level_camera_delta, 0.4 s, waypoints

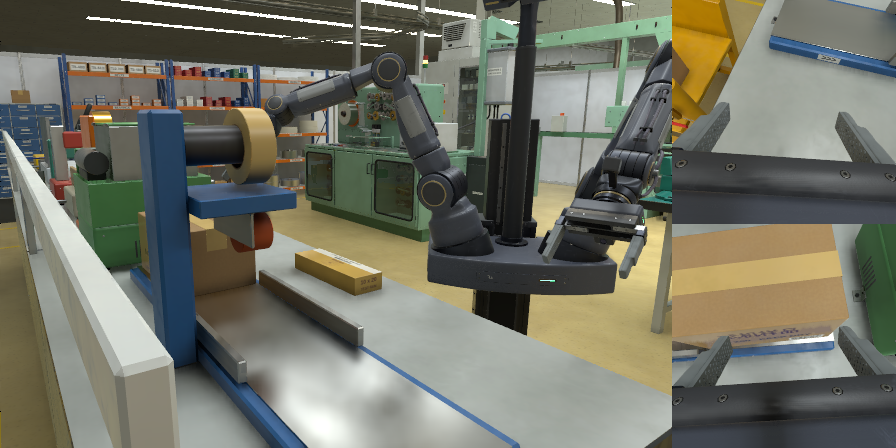R -270 163 1328, -52 79 -34, -55 0 83, 110. L 410 237 789, -56 62 -55, -70 1 71, 110. Camera 431, 0 21 98, 100 0 0

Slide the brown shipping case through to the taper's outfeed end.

R502500503500500500500 L499501500
